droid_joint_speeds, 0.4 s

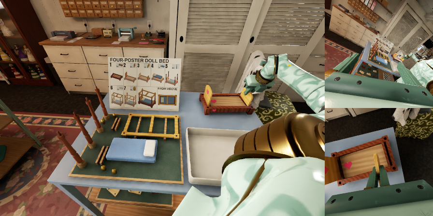R joints 122 118 -105 71 -127 80 -16, 202 -823 137, 27 -33 -91, -78 -63 -1, 7. L joints -3 52 56 111 -80 104 -54, 353 405 368, 49 -86 -14, -78 -51 36, 110. Torso joints 317. Base. Head -48 40. Camera 131 -63 543, 51 -57 -64, -74 -67 0

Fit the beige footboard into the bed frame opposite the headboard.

[0.11, -0.03, -0.16, -0.19, 0.09, -0.13, -0.09, 1.00, 0.00, 0.00, 0.01, 0.00, 0.00, 0.00, 0.01, 0.00, -0.002, 0.000, 0.000, 0.000, 0.00, 0.00]
